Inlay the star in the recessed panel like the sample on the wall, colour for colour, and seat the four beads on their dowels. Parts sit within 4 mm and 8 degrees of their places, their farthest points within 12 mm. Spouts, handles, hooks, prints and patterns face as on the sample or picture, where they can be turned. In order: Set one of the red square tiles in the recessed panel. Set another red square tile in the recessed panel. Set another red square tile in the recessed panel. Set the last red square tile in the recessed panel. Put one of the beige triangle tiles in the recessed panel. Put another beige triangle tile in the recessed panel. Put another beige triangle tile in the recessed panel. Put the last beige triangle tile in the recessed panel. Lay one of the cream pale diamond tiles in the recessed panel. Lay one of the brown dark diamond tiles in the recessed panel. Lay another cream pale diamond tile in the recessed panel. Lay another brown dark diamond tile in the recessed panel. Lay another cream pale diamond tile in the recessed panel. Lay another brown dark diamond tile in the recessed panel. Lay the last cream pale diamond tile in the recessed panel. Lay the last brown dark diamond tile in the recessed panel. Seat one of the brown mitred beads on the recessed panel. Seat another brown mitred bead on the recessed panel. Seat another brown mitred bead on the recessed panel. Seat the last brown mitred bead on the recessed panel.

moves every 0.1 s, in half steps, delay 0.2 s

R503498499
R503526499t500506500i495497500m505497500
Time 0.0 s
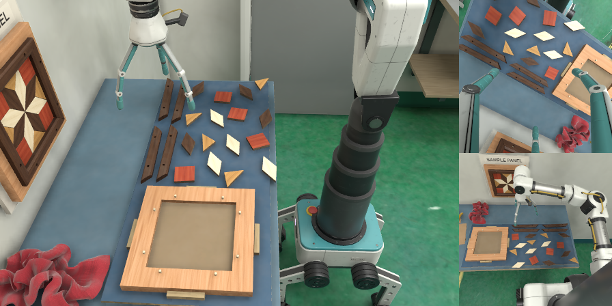C544 R456642449500600500496500400175t500404700i583548700m417548700e494581531

R503566499t500512500i490494500m510494500
R503582497t500511500i490494500m510494500
R501562496t500511500i491495500m509495500
Rt500511500i490495500m510495500
Rt500511500i491495500m509495500
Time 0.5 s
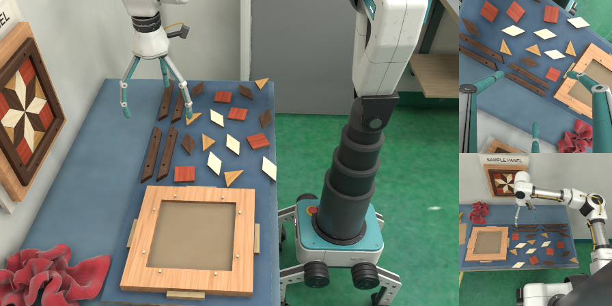C544 R456652449501600500496500400150t500419700i571541700m429541700e493586532

Rt500511500i491495500m509495500
R503498499t500511500i491494500m509494500
Rt500511500i491494500m509494500
Rt500511500i490494500m510494500 B500501500
Rt500511500i490495500m510495500 B500507500
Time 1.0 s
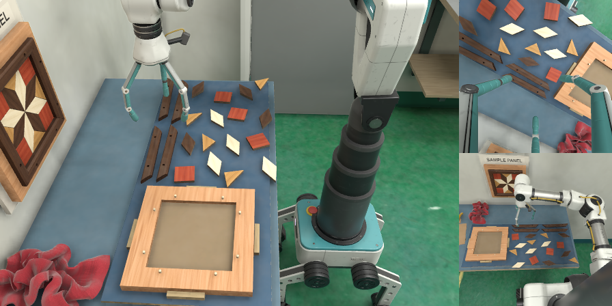C544 R456653449500600500496500400113t500438700i555531700m445531700e493587532

Rt500511500i490495500m510495500 B500519500
Rt500512500i490494500m510494500 B501533500
Rt500501500i499499500m501499500 B501545500
Rt500512498i485491498m515491498 B501555500
Rt500504500i497499500m503499500 B501562501
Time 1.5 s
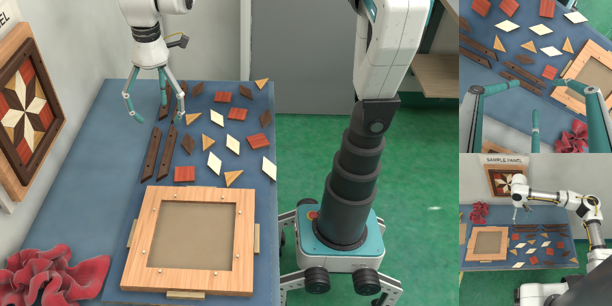C544 R455653438500600499496499400080t500455700i541524700m459524700e492587519

Rt500503500i497498500m503498500 B501566501
Rt500497501i503502501m497502501 B501567501
B501566500
Rt500499500 B501563500
B501557500
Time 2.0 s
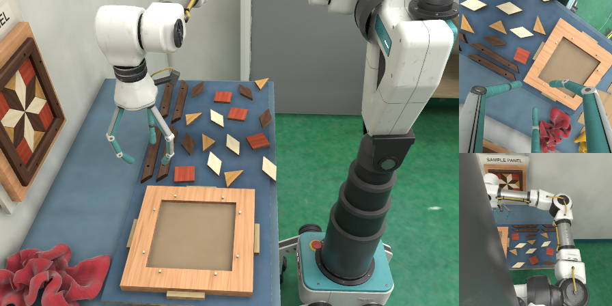C544 R453653403500600500496500400071t500458700i536521700m464521700e490587486

B501548501
B501537501
B501525500
B500512500
hold
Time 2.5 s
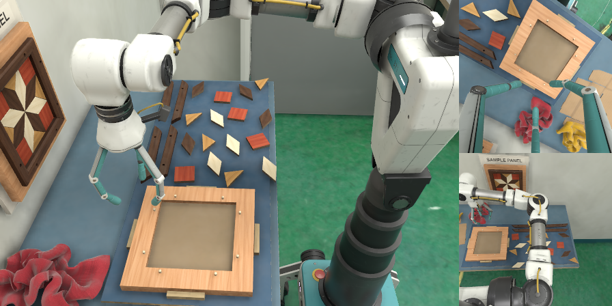C544 R452653379500600501496501400071t500458700i536521700m464521700e489587465

hold
hold
hold
hold
hold
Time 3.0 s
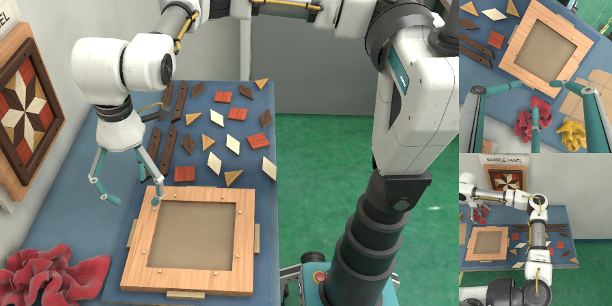C544 R452653381500600500496500400071t500458700i536521700m464521700e489587464

hold
hold
hold
hold
R503500499
R503502503500498500500
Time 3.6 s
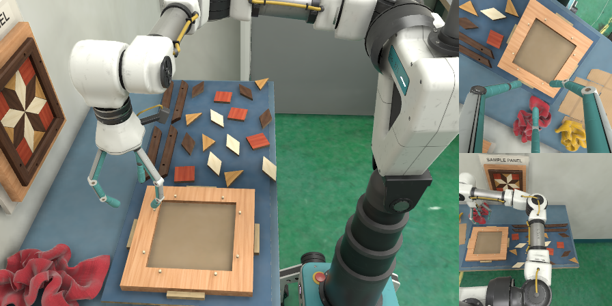C544 R452653380500600500496500400071t500458700i536521700m464521700e489587463

R505510510500494500500
R507518520499488497500e501508520
R511526528499482497500e504510534
R513534537498478495500e506508541
R519542546498472495500e508514550
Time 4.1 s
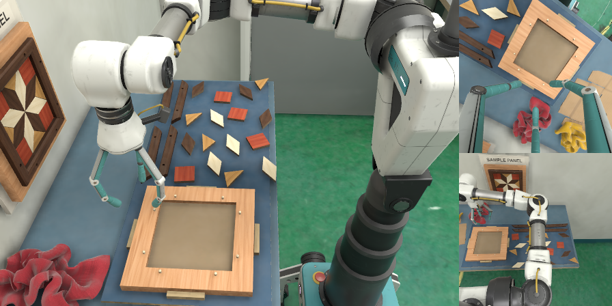C544 R452655382501600500500500400071t500458700i536521700m464521700e490588467

R525552557497468492500e511516560
R533562564495462492500e515526572
R543568572494458489500e519526578
R551574580492454488500e525528587
R556580582489450489500e532528594
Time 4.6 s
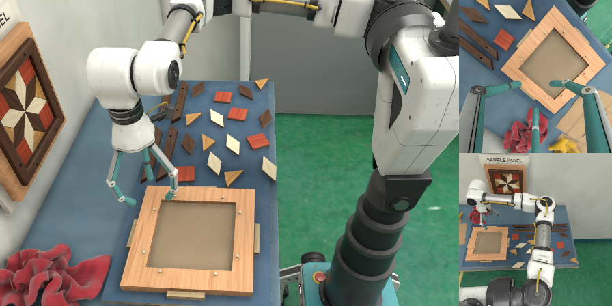C544 R457665392505600498521497402071t500458700i536521700m464521700e492591479

R550588575484444498500e539536599
R519584552476440517500e540540590
R473564515473442537500e535542571
R431536478473448554500e526540549
R406506449473452565500e517536528
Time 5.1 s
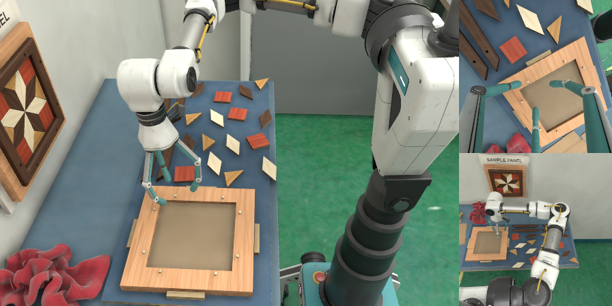C544 R465681406508599490555487417071t500458700i536521700m464521700e499598497

R401482430473454571500
R408460422474450574500
R422444414475446576500
R441430409476442579500
R461416401477438583500e516538519
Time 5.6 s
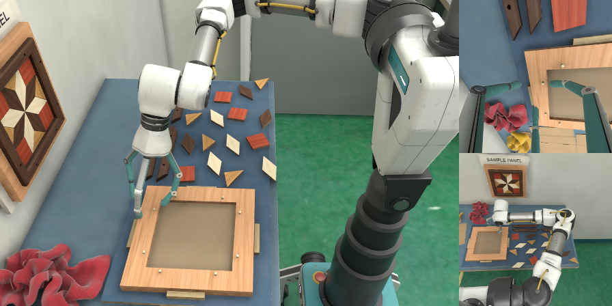C544 R444681395472591468582505443071t500458700i536521700m464521700e501605501

R481400398478434586500e517534522
R499376397478432590500e516524519
R514348396477428594500e514514518
R532326399478424596500e512504518
R556320406481420600500e509492516
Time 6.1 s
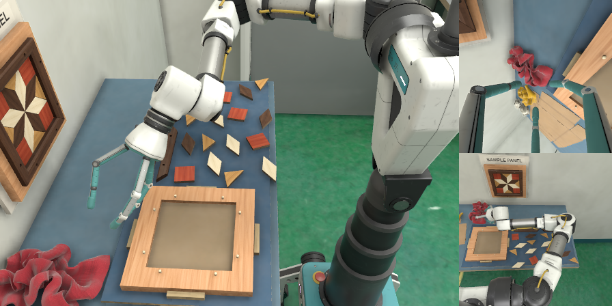C544 R436660373449559438584549477071t500458700i536521700m464521700e504610504

R582334420488416598500e508488514
R610366437497414597500e507482516
R628410457507412593500
R640458477517412588500
R637506499530414584500e506482511
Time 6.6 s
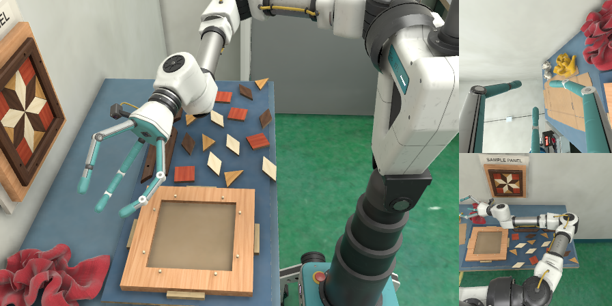C544 R448627355463524410545589505071t500458700i536521700m464521700e504606505

R629544522538418579500e506482511
R609578546547422574500e505482508
R585606569554428566500e505482508
R558622589561434560500e505482508
R534626607565440555500e505480508
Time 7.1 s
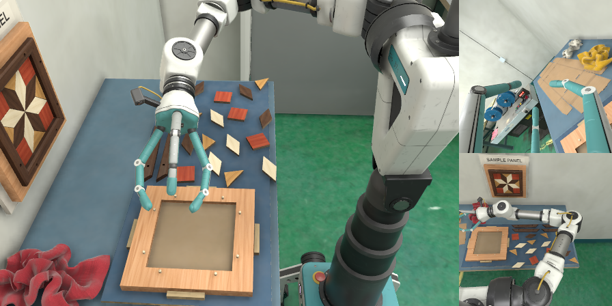C544 R479630357506535407472590532071t500458700i536521700m464521700e506601508

R510624624567448549500e504480506
R489616635568454546500e504480506
R475606643568462539500e504480506
R464590645568468535500e501480503
R455572644564474529500e504480506
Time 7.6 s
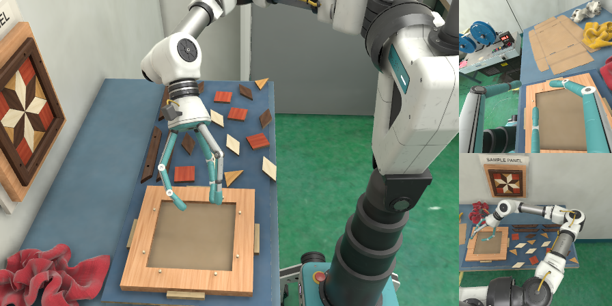C544 R485656378517572432432558544071t500458700i536521700m464521700e507598509

R451556638561478526500e500484500
R452540630556484522500e503484503
R457530616550488519500e503488503
R460518603544492515500e503488503
R466510588538494513500e500494500
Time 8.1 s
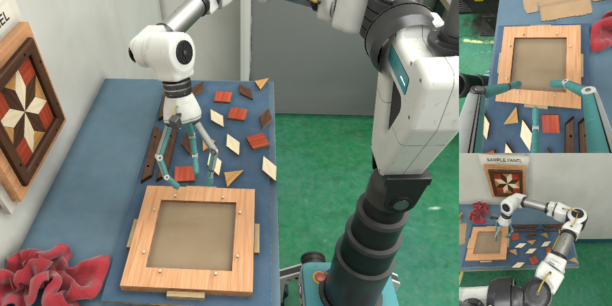C544 R475673412508596475414519547071t500458700i536521700m464521700e507594510

R473504571531496510500
R480502552523496507500
R486498535516498504500
R493498519509498504500
hold
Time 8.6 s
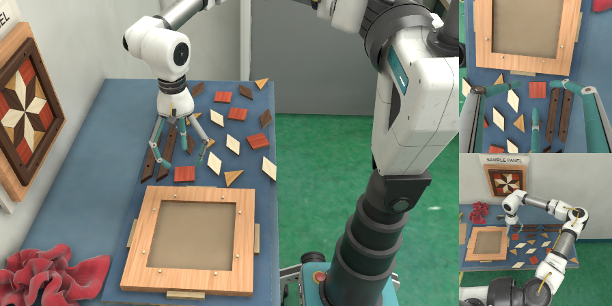C544 R468676430501600497411502546071t500458700i536521700m464521700e508592511

hold
hold
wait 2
R504496495
hold
R504496495
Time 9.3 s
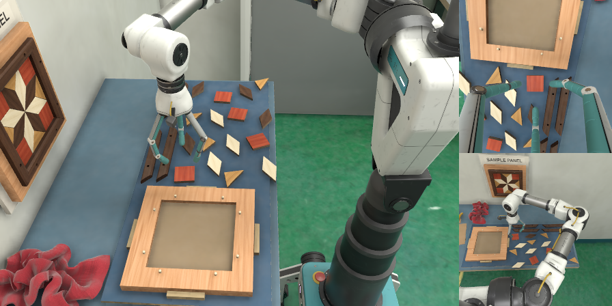C544 R467676432500600500411500545071t500458700i536521700m464521700e507592510

hold
hold
R503524497t500501500i499499500m501499500
R503552497
R503576497
R503578499501502498500
